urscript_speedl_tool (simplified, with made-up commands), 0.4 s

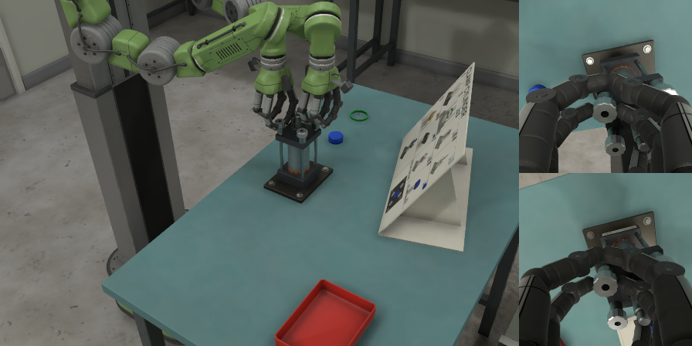R 2 745 1189, 0 100 0, 76 0 65, 0, tips 18 -7 142, 18 4 141, -18 18 146, -18 -18 146. L 113 744 1176, 0 100 0, -76 0 -65, 0, tips 19 7 142, 18 -4 141, -18 -18 146, -18 18 146. Base. Camera 935, -3 61 79, 100 5 0

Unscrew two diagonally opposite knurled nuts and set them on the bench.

right: speedl(in_tool([0.002, -0.002, -0.002, 0.00, 0.00, 0.00]), a=5)
right: rq_move(255)
right: set_thumb([0.000, 0.000, 0.000])
right: set_index([0.000, 0.000, 0.000])
right: set_middle([0.000, 0.000, 0.000])
right: set_ring([0.000, 0.000, 0.000])
left: speedl(in_tool([0.000, 0.000, 0.000, 0.00, 0.00, 0.00]), a=5)
left: rq_move(255)
left: set_thumb([0.000, 0.000, 0.000])
left: set_index([0.000, 0.000, 0.000])
left: set_middle([0.000, 0.000, 0.000])
left: set_ring([0.000, 0.000, 0.000])
set_base([0.000, 0.000, 0.000])
